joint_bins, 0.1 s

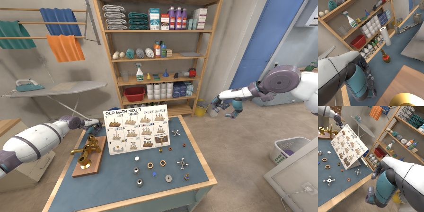R joints 99 96 -84 127 93 -58 2, 482 -416 344, 0 0 -100, 87 50 0, 14, tips 24 34 133, 26 83 135, 9 55 93. L joints 61 51 -65 75 70 -42 -2, 789 377 12, -1 0 -100, -93 38 1, 12, tips 24 -35 133, 26 -81 134, 9 -54 90. Torso joints 560. Base. Camera 126 -16 705, 79 -15 -59, -18 -98 0

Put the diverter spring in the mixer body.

128 128 128 128 128 128 128 30 128 128 128 128 128 128 128 128 128 128 128 128 128 128 128 128 16 128 130 129 128 128 128 128 128 129 128 128 128 128
